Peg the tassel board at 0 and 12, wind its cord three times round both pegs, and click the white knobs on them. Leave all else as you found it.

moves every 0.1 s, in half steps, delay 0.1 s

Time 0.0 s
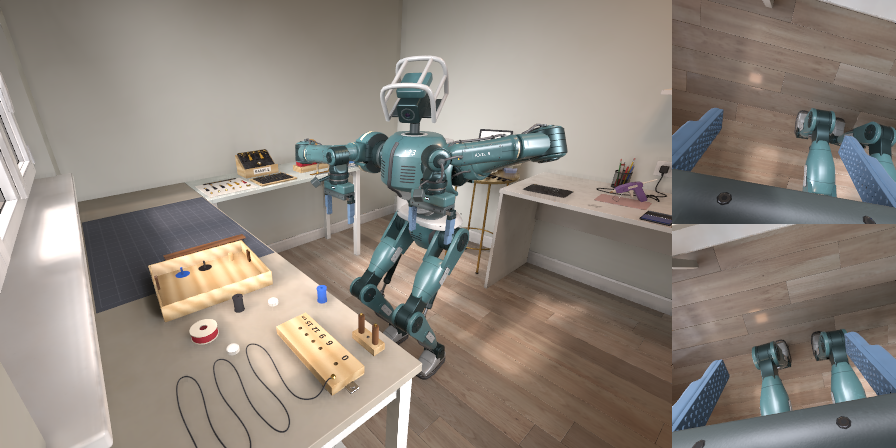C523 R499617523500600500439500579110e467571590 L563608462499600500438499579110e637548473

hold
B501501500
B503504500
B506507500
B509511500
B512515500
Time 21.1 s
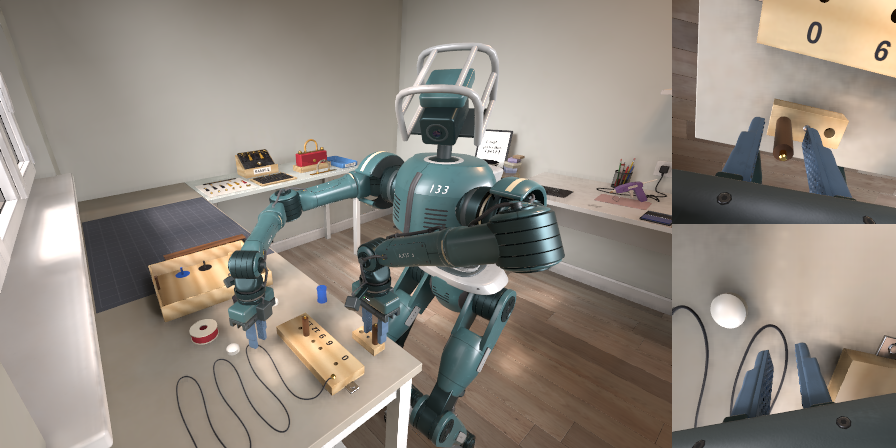C523 R448652411500600500545500589022e461589484 L519646406500600500440500580028e566558357

hold
hold
hold
L500496500
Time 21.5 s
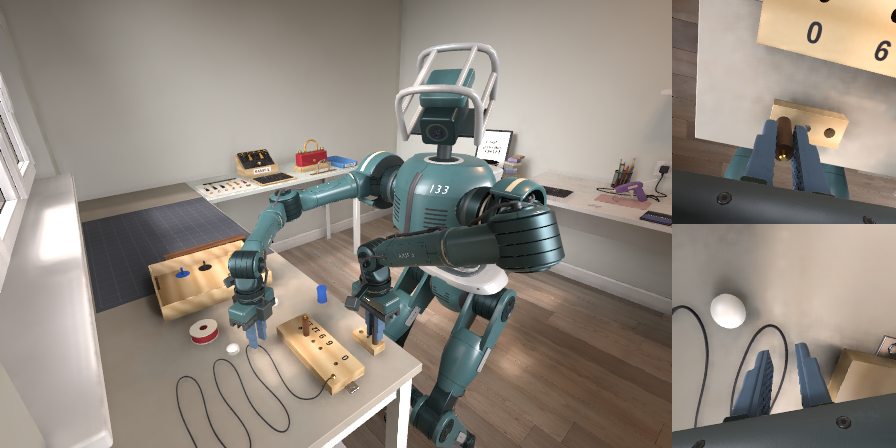C523 R448652411500600500545500589022e461589484 L519646406501600500440500580015e566558357

L500482500
L498464499e510476503
L490448493e513470504
L475444484e511476503
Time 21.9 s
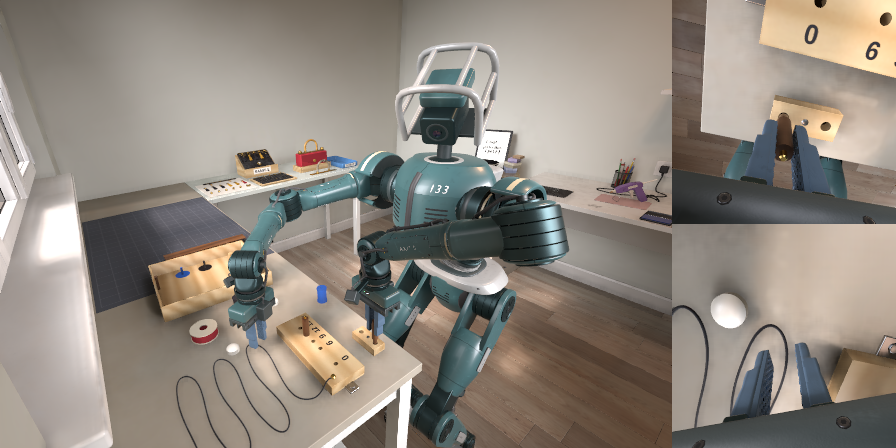C523 R448652410500600500545500589022e461589484 L519640406500600500440500580015e568556357

L450466466e497496503
L425490450e479512506
L419506444e471520508
L424510448e468522509
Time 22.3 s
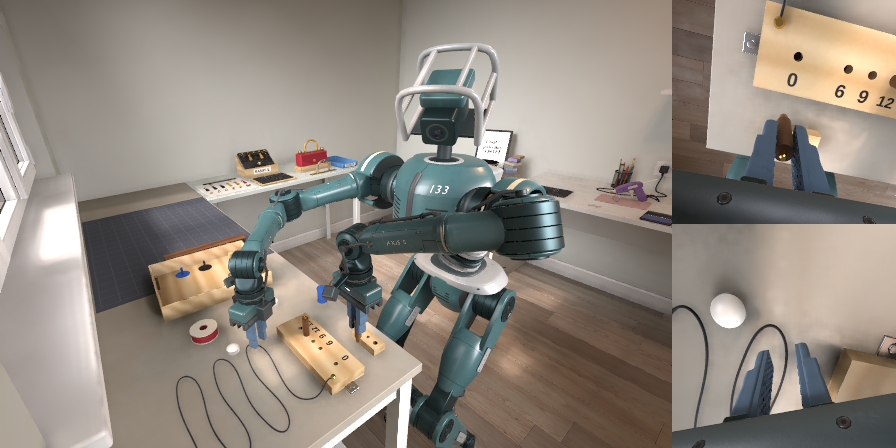C523 R448652410500600500545500589022e461590484 L504634396501600500439500580015e565555359

L445516461e472520508
L465518477
L484512489
L497506497
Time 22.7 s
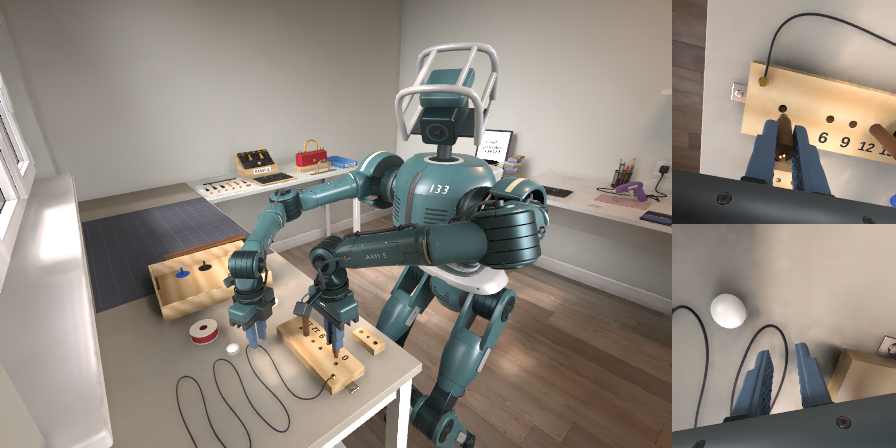C523 R448652411500600500545500589022e461589484 L495637390501600500440500580015e560559360

hold
L500500500
L500502500
L501510498
L501520496
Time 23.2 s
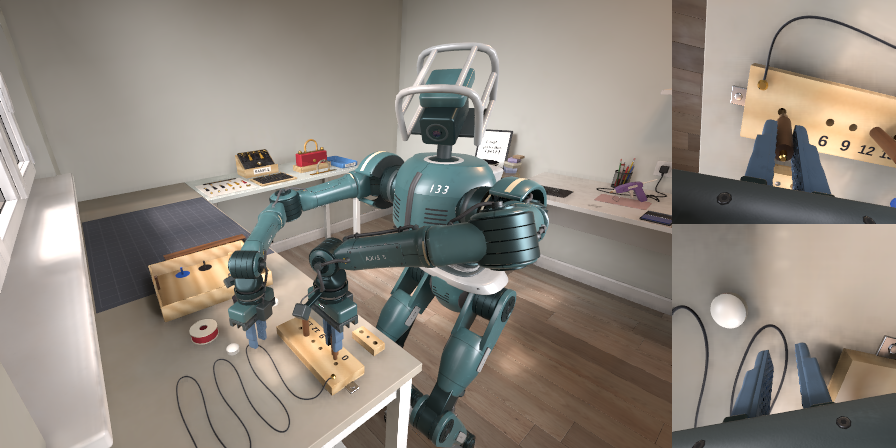C523 R448652411500600500545500589022e461589484 L495638390500600500440500580015e560559360

L499526498
L500526500
L500526500
L500522500
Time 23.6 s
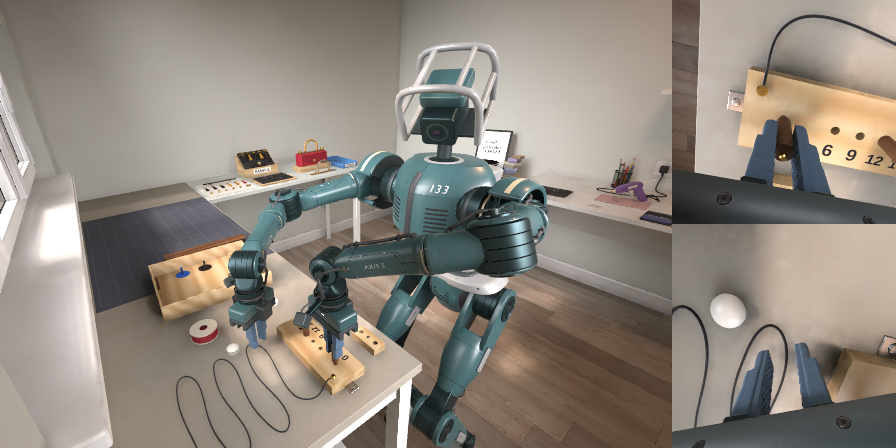C523 R448652410500600500545500589022e461589484 L495643389501600500439501580015e560562360

L500512500
hold
R500502500
hold
L500500500
hold
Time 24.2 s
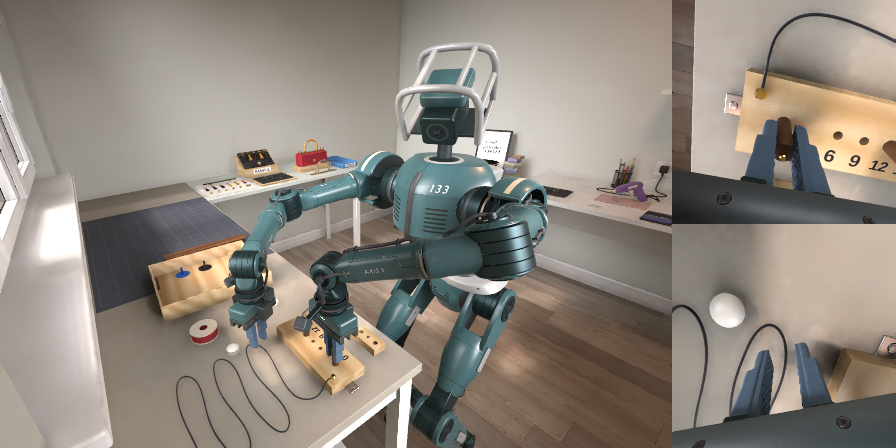C523 R448652411500600500545500589022e460589484 L495645389500600500439500580015e559563360

hold
hold
L500500500500500500523
R500504500
R499508502
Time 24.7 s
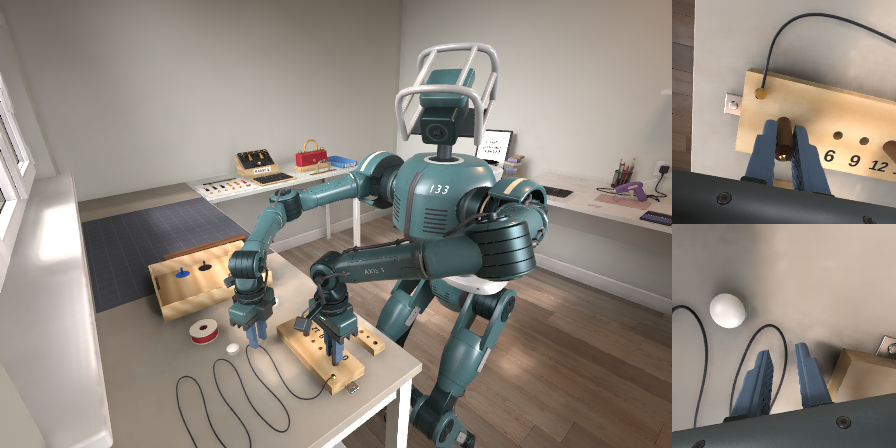C523 R448652411500600500545500589022e460589484 L495645389500600500440500580015e559563360

R501512502
R501512502
R501512502
R499510502
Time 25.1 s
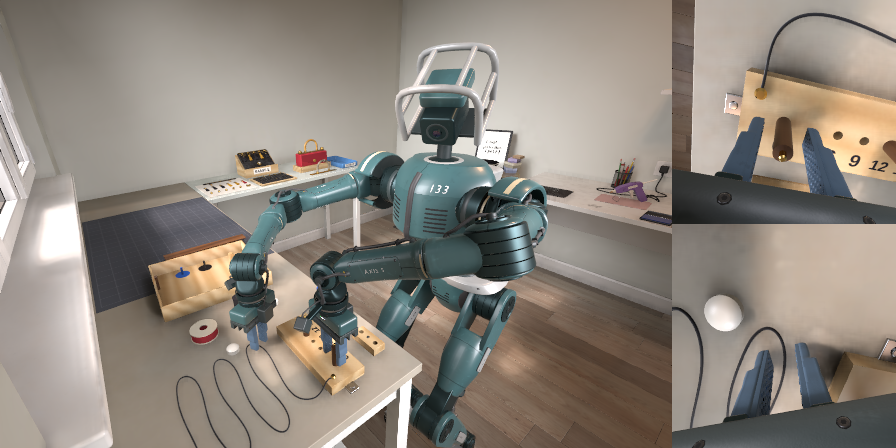C523 R448654411500600500545500589022e461591484 L495645389500600500440500580038e559563360

R500510500
R500512500
R500500500
hold
